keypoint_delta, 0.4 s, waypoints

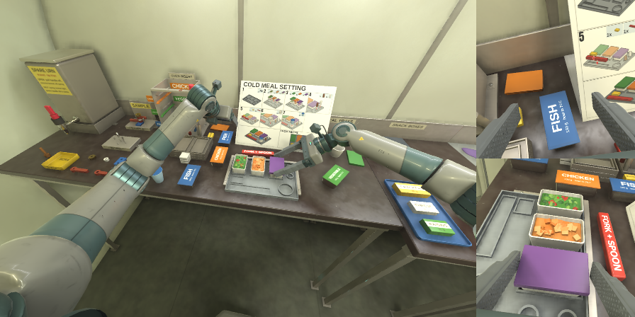R 161 499 521, -75 65 12, 17 1 99, 100. L -64 412 708, 19 71 68, 96 0 -27, 102. Base. Camera 542, 0 67 74, 100 0 0

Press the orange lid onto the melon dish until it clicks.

R503474497500502503503501503 L496505515500500501500500501 B500500500
